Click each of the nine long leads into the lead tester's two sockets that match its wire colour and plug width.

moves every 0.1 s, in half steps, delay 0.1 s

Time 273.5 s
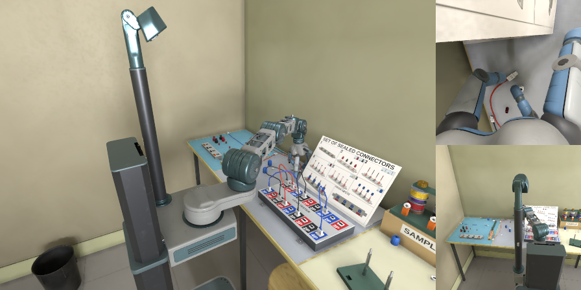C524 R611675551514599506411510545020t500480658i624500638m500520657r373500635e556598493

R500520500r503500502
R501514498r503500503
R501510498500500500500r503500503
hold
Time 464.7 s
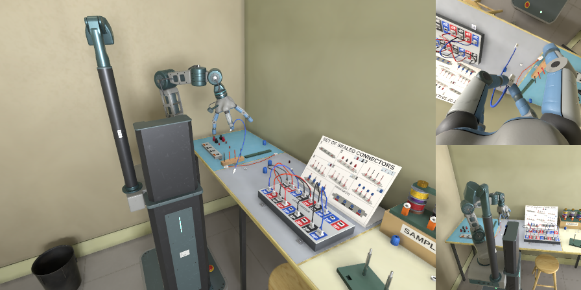C524 R513595538534594506504493600006t500488656i597500656m500513657r401500656e429543562

R495420597535530481500
R485436608540532490500
R474450614541532499500
R463464619540530507500e467496485
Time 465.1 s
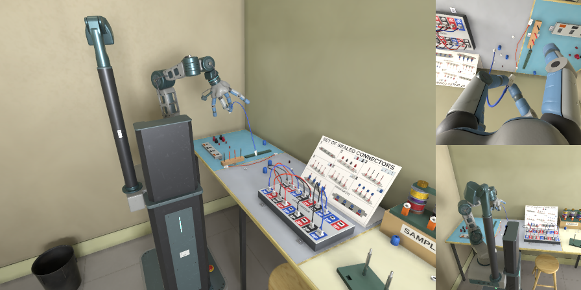C524 R510580560545587519525468591006t500488656i597500656m500513657r402500656e424542563

R458476621539528515500e468496482
R456482622535528520500e482498485
R455484620532528523500
R449488618529528526500
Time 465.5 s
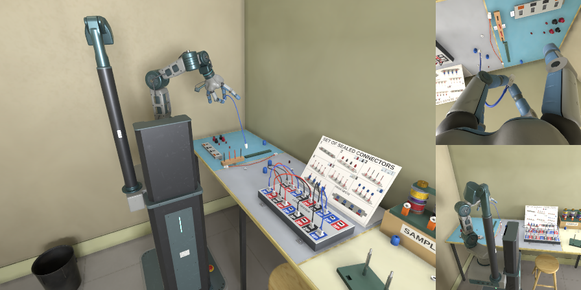C524 R501576586539586531548452573006t500488656i597500656m500513657r402500656e419542560

R436492613526528527500
R423498606522526527500
R414504598516524530500
R405512588512522530500
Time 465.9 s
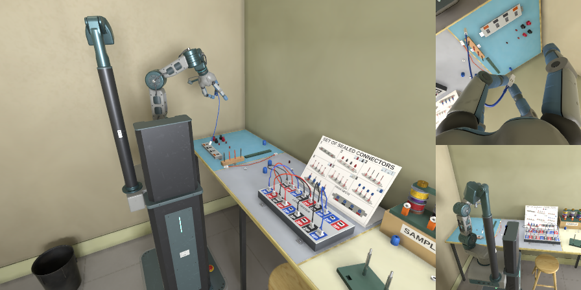C524 R485575608529588538571454553006t500488656i597500656m500513657r402500656e417542560

R403520581510520530500
R396526576506518528500
R401528569501518526500
R411532560496516522500
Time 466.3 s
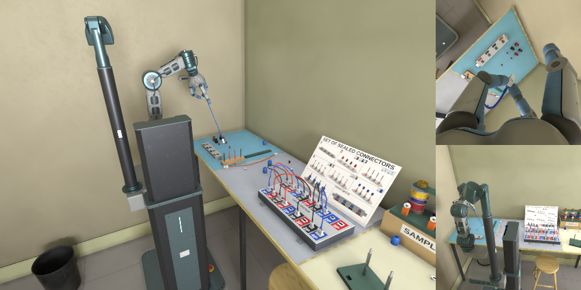C524 R464580624516591538586468540006t500488656i597500656m500513657r402500656e410542560

R425534551493512519500
R436532540492508514500
R452524531492506510500
R464518521493504506500
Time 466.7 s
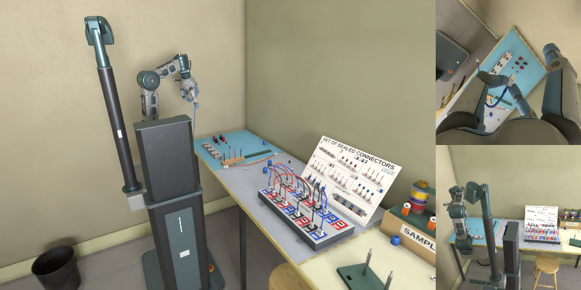C524 R450587633508595531592481535006t500488656i597500656m500513657r402500656e407542561

R478510513497502503500
R492504503499502502500
R500500500
hold
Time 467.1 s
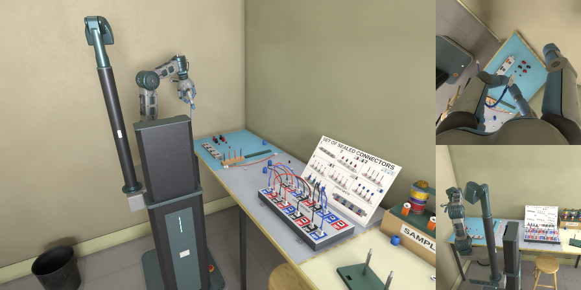C524 R447588635507595530593483533006t500488656i597500656m500513657r402500656e406543561

hold
hold
hold
hold
